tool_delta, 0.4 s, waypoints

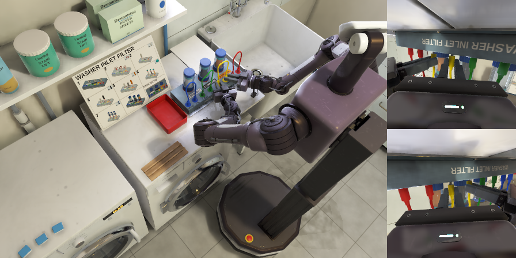R 233 1249 1063, -89 24 40, -41 1 -91, 13. L 186 1252 1023, -24 24 94, -97 0 -25, 13. Base. Camera 1320, 4 86 51, 100 -5 0

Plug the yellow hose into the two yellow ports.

R529502503500507500487 L528500503501506501487 B500500500
